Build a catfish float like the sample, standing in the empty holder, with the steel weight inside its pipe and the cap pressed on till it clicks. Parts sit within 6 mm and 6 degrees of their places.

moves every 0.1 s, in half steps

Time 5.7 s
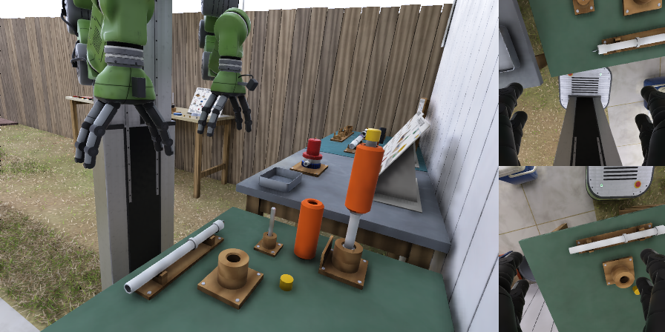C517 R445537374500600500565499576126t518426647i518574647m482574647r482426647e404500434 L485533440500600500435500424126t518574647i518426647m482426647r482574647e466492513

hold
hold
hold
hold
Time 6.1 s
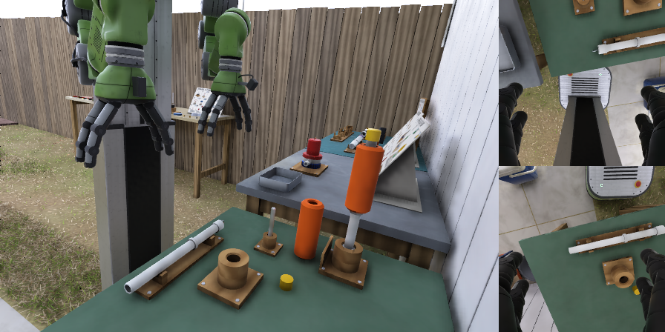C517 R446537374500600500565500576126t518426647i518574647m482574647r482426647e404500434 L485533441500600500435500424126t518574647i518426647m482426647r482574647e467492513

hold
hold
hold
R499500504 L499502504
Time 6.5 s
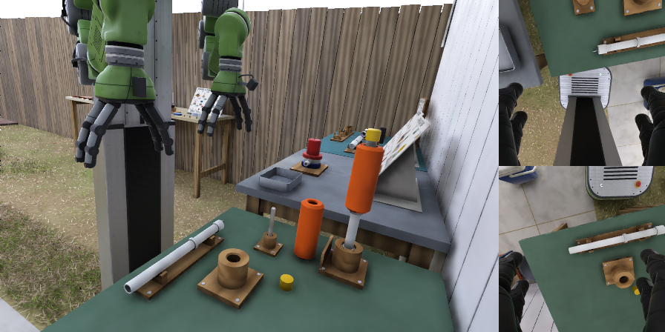C517 R446537374500600500565500576126t518426647i518574647m482574647r482426647e404500434 L485533441500600500435500424126t518574647i518426647m482426647r482574647e467492513

R500512500e500514500 L500514500e500514500
R500530500e500530500 L500530500e500530500
R500544500e500544500 L500544500e500542500
R500552500e500550500 L500550500e500548500
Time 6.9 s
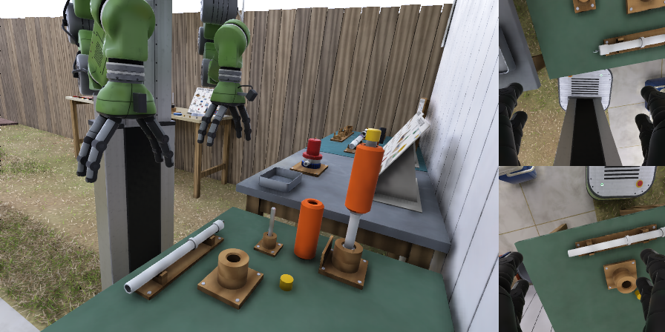C517 R446543374500600500565500576126t518426647i518574647m482574647r482426647e404506434 L485540441500600500435500424126t518574647i518426647m482426647r482574647e467498513

R500550502e500548500 L498548502e500548500
R498544502e500546500 L498544502e500546500
R498538502e500542500 L498540502e500544500
R498528502e500534500 L498530502e500536498
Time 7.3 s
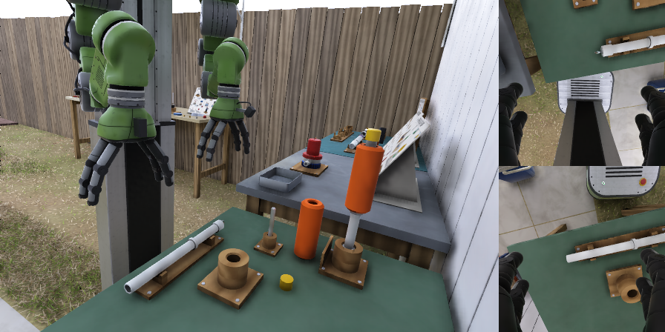C517 R446554374500600500565500576126t518426647i518574647m482574647r482426647e404517434 L485551441500600500435500424126t518574647i518426647m482426647r482574647e467508513

R500514502e502520498 L498514502e502520498
Re500506500 Le500506500
hold
R498500502 L500500500
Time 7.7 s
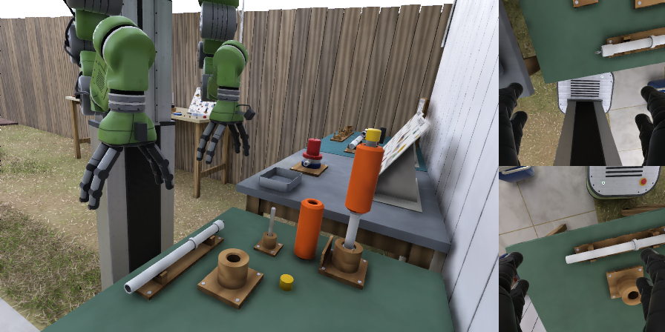C517 R446555374500600500565500576126t518426647i518574647m482574647r482426647e404519434 L485552441500600500435500424126t518574647i518426647m482426647r482574647e467510513

hold
R500502500500498500500t500502500i500498500m500498500r500502500 L500500502500500498500t500498500i500502500m500502500r500498500
R517516495498486500500t500508500i500492500m500492500r500508500 L504508497492500489500t500492500i500508500m500508500r500492500
R537532490498470500500t500512500i500488500m500488500r500512500e514504484 L509516491482498479500t500488500i500512500m500512500r500488500
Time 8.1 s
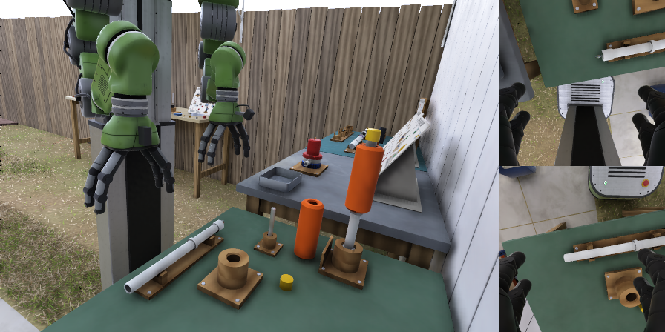C517 R447557374500600500562500579126t518429647i518571647m482571647r482429647e405520433 L486552440503600498435501424126t518571647i518429647m482429647r482571647e466512513

R555548487500454500500t500511500i500489500m500489500r500511500e519502479 L514524486473498468500t500489500i500511500m500511500r500489500e497524519
R565558492500440500500t500508500i500489500m500489500r500511500 L520532483465498459500t500492500i500511500m500511500r500489500
R559556503502432500500t500506500i500489500m500489500r500511500 L523536480460496452500t500494500i500511500m500511500r500489500
R545550517506430497500t500505500i500489500m500489500r500511500 L525536480458494450500t500495500i500511500m500511500r500489500
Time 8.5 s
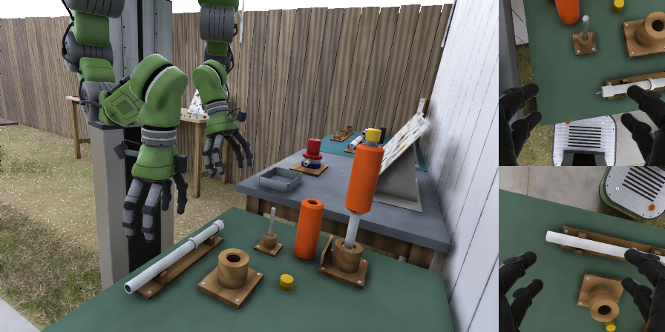C517 R461570373499600502518498598095t518443647i518554647m482554647r482446647e410521427 L492560435536589473438502422096t518557647i518446647m482446647r482554647e466520525

R531540531508430497500t500505500i500489500m500489500r500511500 L527536479457496448500t500495500i500511500m500511500r500489500
R523532541506430497500t500507500i500489500m500489500r500511500 L531538479459496448500t500493500i500511500m500511500r500489500
R520528547503430495500t500508500i500489500m500489500r500511500 L533540477459496448500t500492500i500511500m500511500r500489500
R520526549501430494500t500509500i500489500m500489500r500511500 L534540474459498448500t500491500i500512500m500512500r500488500
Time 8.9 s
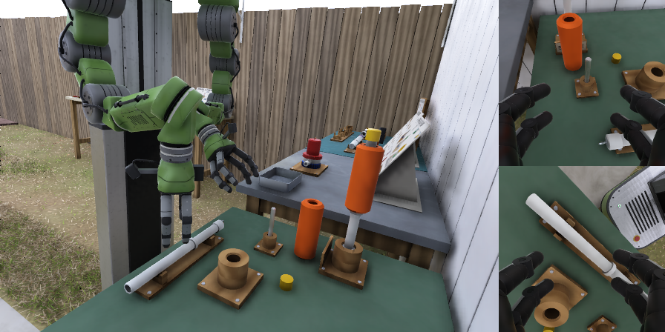C517 R466577382499600505466495594074t518451647i518541647m482541647r482459647e410523429 L500567429566558452441501419074t518549647i518458647m482458647r482542647e471527534

R518524550499432496500t500509500i500488500m500488500r500512500 L536542472459502448500t500491500i500512500m500512500r500488500
R516522550495432497500t500509500i500495500m500495500r500505500 L536546472461504447500t500491500i500512500m500512500r500488500
R516518548495436497500t500508500i500494500m500494500r500506500 L532544473464508453500t500492500i500511500m500511500r500489500
R513516543495442497500t500511500 L528538473468512463500t500489500i500506500m500506500r500494500
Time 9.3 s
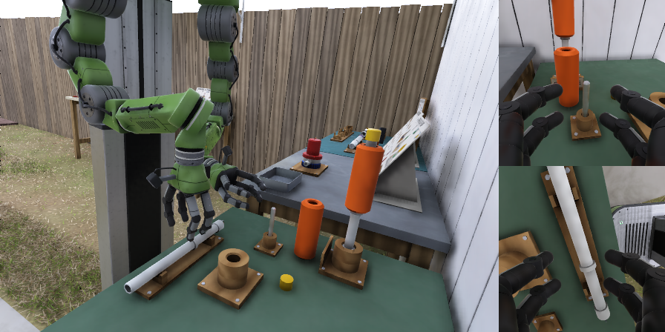C517 R470582392499600501425498566055t518462647i518533647m482533647r482467647e407524433 L508575422578517439438500421050t518538647i518472647m482472647r482528647e471534531

R512512535497454496500t500503499i500492498m500492498r500507498 L523532478475510472500t500488500i500504500m500504500r500496500
R508510527498466498500t500514496i500477493m500477493r500523493 L518524485482508479500t500495499
R504504515498480500500t500504500i500500499m500500499r500501500 L511514492490506487500t500492498i500514496m500514496r500486496
Rt500511498i500491498m500491498r500510498 Lt500498500i500501500m500501500r500499500
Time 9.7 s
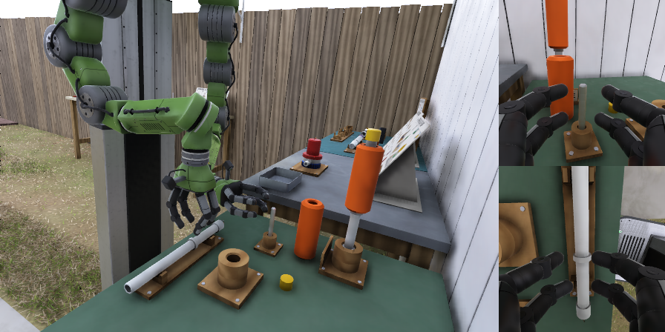C517 R472584396499600499412500548030t518473645i518518643m482518643r482481644e405524434 L511579419576500434434500424037t518529646i518476646m482476646r482523646e468538525

Rt500497502i500512503m500512503r500489503 Lt500495499i500506498m500506498r500494498
R498500500i500508502m500508502 Lt500499501i500494502m500494502r500506502
Li500496501m500496501r500504501
Lt500500501
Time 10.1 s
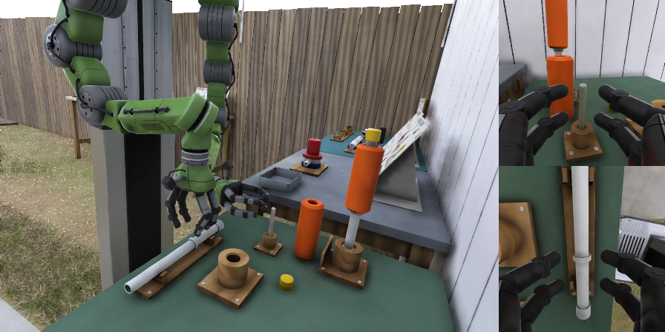C517 R472584396499600499412500548043t518470647i518529646m482529646r482471646e405524434 L511579419575500434434500425033t518525647i518476647m482476647r482524647e468538525

R500506500t500502500i500498500m500498500r500502500 L507502493t500496500i500501500m500501500r500499500
R500522502t500507498i500491498m500491498r500509498 L525510478t500497499i500506499m500506499r500494499
R500538502500500498500t500501500i500499500m500499500r500501500 L537514468t500498500i500502500m500502500r500498500
R498546502t500506499i500493499m500493499r500507499 L535516468t500497499i500504499m500504499r500496499
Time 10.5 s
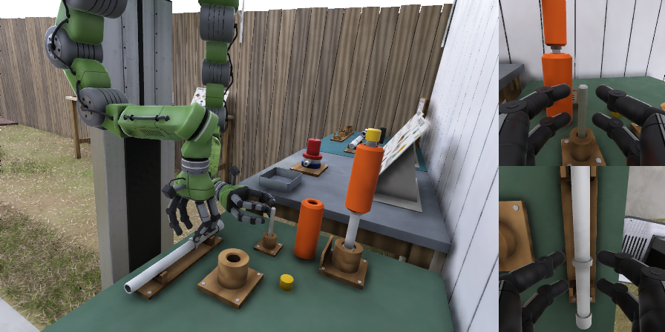C517 R472590396500600499412500548035t518474646i518525646m482525646r482476646e405526434 L517581414575499434434500425027t518522646i518479646m482479646r482521646e467539520

R498544502t500499501i500502501m500502501r500497501 L525514478t500492498i500510497m500510497r500490497
R500536502 L511506492t500499500i500499500m500499500r500501500
R500524502 L502500500t500502501
Li500494502m500494502r500506502
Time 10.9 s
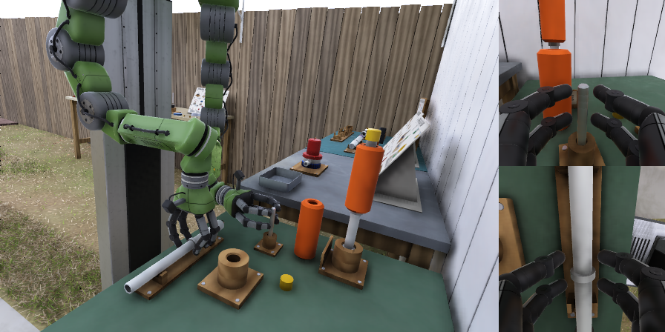C517 R472597397500600500412500548036t518474647i518526646m482526646r482474646e405528434 L519583412575500434434500425024t518520646i518480646m482480646r482520646e467539516

hold
hold
Rt500505500i500496500m500496500r500505500 Lt500495500i500504500m500504500r500496500
Li500505500m500505500r500495500
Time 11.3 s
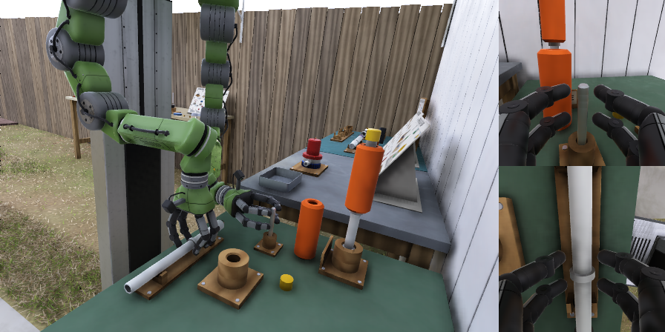C517 R472597397500600499412500548032t518476647i518525646m482525646r482475647e405528434 L519583412575500434434500425023t518519646i518480647m482480647r482520647e467539516

Rt500505500i500495500m500495500 Lt500495500i500505500m500505500r500495500
Rt500505500i500496500m500496500r500505500 Lt500495500i500505500m500505500r500495500
Rt500505500i500496500m500496500r500505500 Lt500495500i500505500m500505500r500495500
Rt500505500i500496500m500496500r500505500 Lt500495500i500505500m500505500r500495500
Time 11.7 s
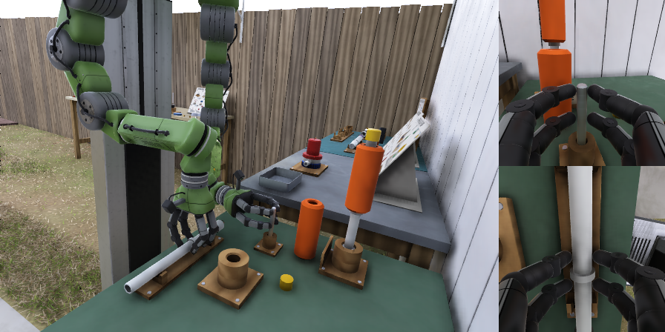C517 R472597397500600499412500548021t518483647i518520646m482520646r482481646e405528434 L519583412575500434434500425011t518513647i518486647m482486647r482514647e467539516

Rt500505500i500496500m500496500r500505500 Lt500495500i500505500m500505500r500495500
Rt500503500i500496500m500496500r500505500 Lt500501500i500501500m500502500r500498500
Rt500500499i500501500m500501500r500505500 Lt500495498i500508497m500507497r500493497
Rt500506498i500493498m500493498r500506498 Lt500490495i500515493m500515493r500486493
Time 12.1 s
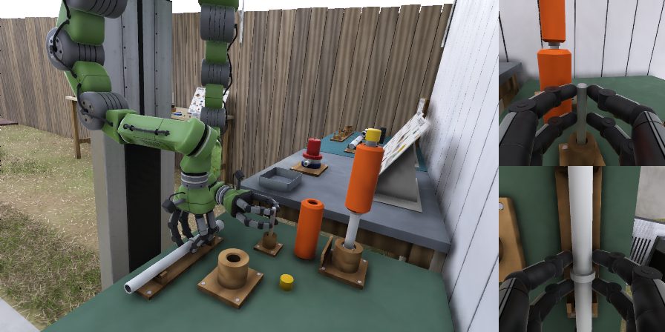C517 R472596397500600499412501548018t518484647i518518647m482518647r482484647e405528434 L519583412575500434434500425009t518512647i518487647m482488647r482512647e467539516

Rt500511495i500486494m500486494r500513494 Lt500485493i500521490m500520490r500480490
Rt500515494i500479491m500479491r500519491 Lt500487494
Li500519491
Rm500481492
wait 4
R498498502 L498498502
hold
hold
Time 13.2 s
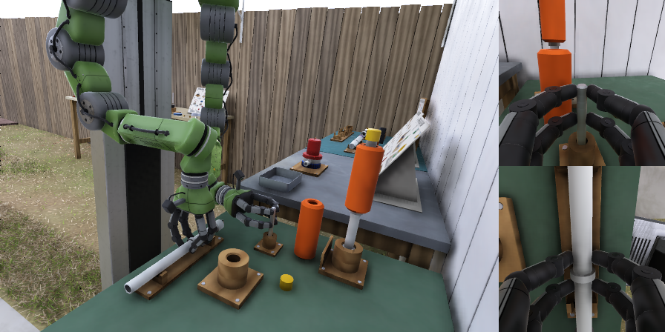C517 R472597397500600499412500548015t518486646i518517646m482517646r482485646e405528434 L519583412575500434434500425006t518511646i518488646m482489646r482511646e467539516

L496472503
R496494503 L496442503
R496472503 L498412502
R498448500498500502500 L502394498498502502500
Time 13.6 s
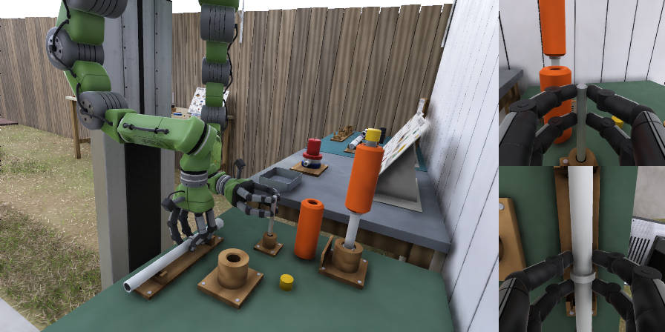C517 R472594397500600499412501548015t518486646i518517646m482517646r482486646e404527435 L519572412575500434434500425006t518511646i518488646m482489646r482511646e466538522

R497436496488492512500 L511402482487514518500
R494438491477480522500 L521422464475526534500
R494450489470472529500 L526434457472532539500
R496460486465470534500 L526438457472534541500
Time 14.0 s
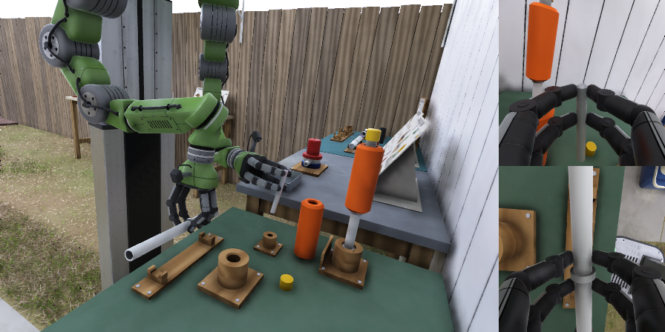C517 R471583395491599487408496539015t518486646i518517646m482517646r482485646e407523434 L522556406566504425427480435006t518511646i518488646m482489646r482511646e463534526

R496468486465468534500 L524440460474534539500
R494472489467468534500 L524440462473534537500
R494476491465468534500 L526436459476536538500
R494476491465466532500e511496502 L527432455478538540500e528438437
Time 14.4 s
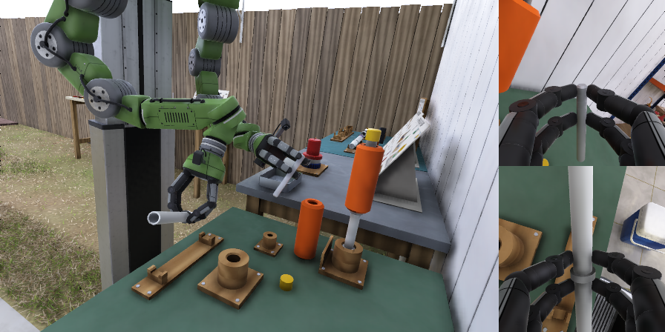C517 R469575391472585455404477517015t518486646i518517646m482517646r482485646e411519434 L528540395540503408425444465006t518511646i518488646m482489646r482511646e463526518

R494478491465466532500e507490507 L529430453482540539500e520472462
R496482490465466532500 L531430451488544538500
R496486490463466534500 L525442452495542533500
R496484490463466532500 L511452458498536527500
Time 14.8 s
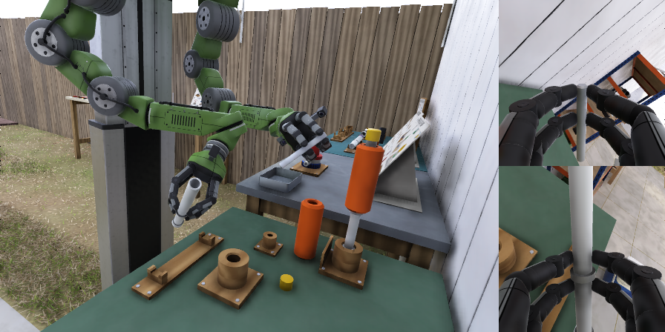C517 R468571387469561427410457502015t518486646i518517646m482517646r482485646e412518435 L532526384510500401436423494006t518511646i518488646m482489646r482511646e474520503

R496486490465466532500 L488480474501524518500
R496488490465466532500 L470504491501512508500
R499492492463468532500 L471512498
R501494492461468533500
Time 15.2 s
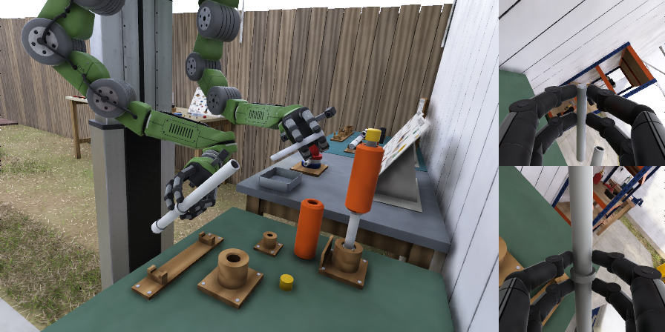C517 R469567385479531407424435495015t518486646i518517646m482517646r482485646e410520436 L528525381498500400443418501006t518511646i518488646m482489646r482511646e477519500

R503496491464472530500
R505498491470474527500
R505498491475480522500
R501498494480484517500
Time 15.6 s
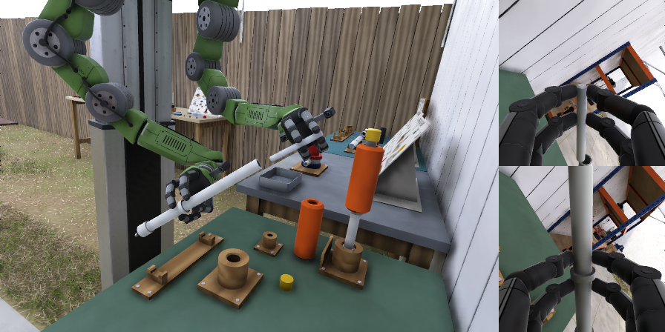C517 R470566382493508401438421498015t518486646i518517646m482517646r482485646e409522436 L528525380498500400443418501006t518511646i518488646m482489646r482511646e477519500

R498498498489490510500
hold
hold
R500500502
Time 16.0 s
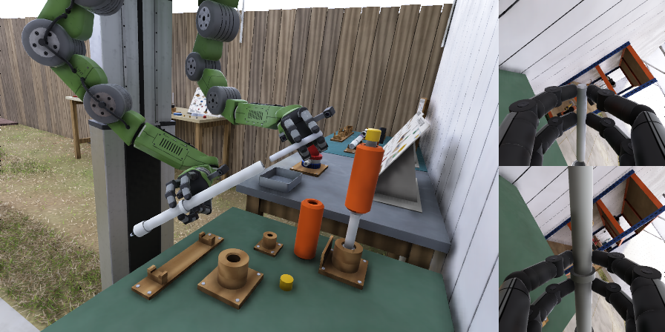C517 R470566382498501400443418501015t518486646i518517646m482517646r482485646e408523436 L528525380498500400443418501006t518511646i518488646m482489646r482511646e477519500

hold
L498500502
L490506502
L482514499
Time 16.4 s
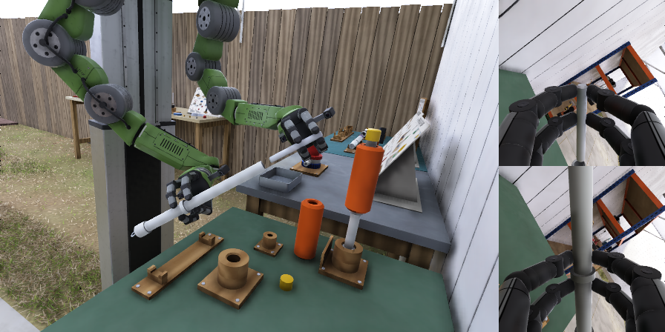C517 R471566382498501400443418500015t518486646i518517646m482517646r482485646e408523436 L528525380498500400443418501006t518511646i518488646m482489646r482511646e477520500

L479514497
L482510501
R498498500 L482512503
L478514501
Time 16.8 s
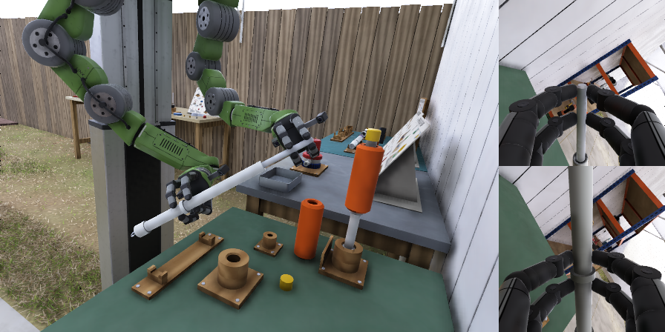C517 R470566382498501400443418500015t518486646i518517646m482517646r482485646e408523436 L524529380499501400443418500006t518511646i518488646m482489646r482511646e475521501

L466520501
L456526503
L458526503
L468520503
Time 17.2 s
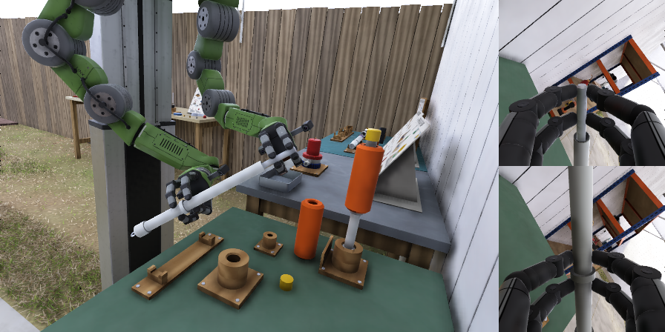C517 R470566382498501400443418500015t518486646i518517646m482517646r482485646e408523436 L516534380499501400443418500006t518511646i518488646m482489646r482511646e472523504

L480510503
hold
hold
Rt500514494i500480492m500480492r500520490 L498498500t500489495i500516492m500516493r500485493
Rt500517492i500476489m500476489r500524488 Lt500495498i500507497m500507497r500493497
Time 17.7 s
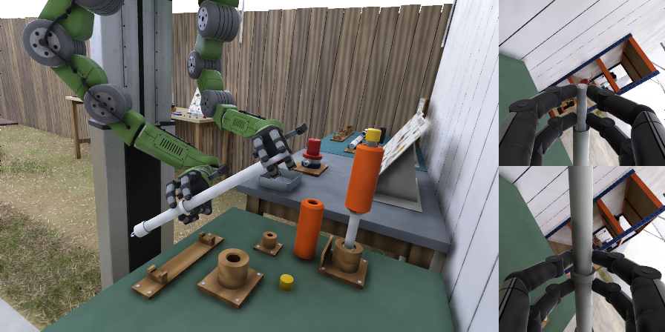C517 R471566382498501400443418500015t518486646i518517646m482517646r482485646e408523436 L514536380499500400443418501006t518511646i518488646m482489646r482511646e471523505

Ri500475489m500475489 Lt500501500i500499500m500499500r500501500
Rr500524488 L498498502i500499500
Lt500502500i500499500m500499500r500502500
Lt500502500i500498500m500499500r500502500
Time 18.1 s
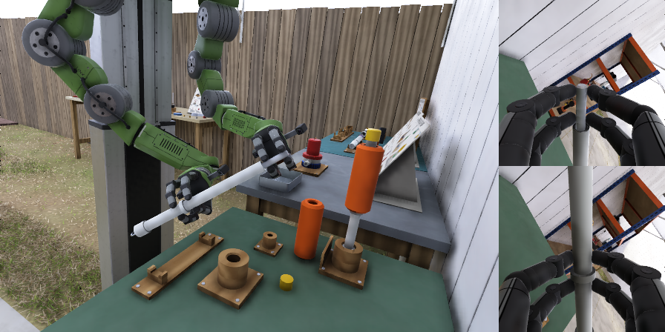C517 R470566382498501400443418500015t518486646i518516646m482516646r482486646e408523436 L514536380498500400443418501011t518513646i518486647m482486647r482513646e471523505

Lt500504500i500497500m500497500r500504500
Lt500503500m500497499r500503500
hold
Lr500501500
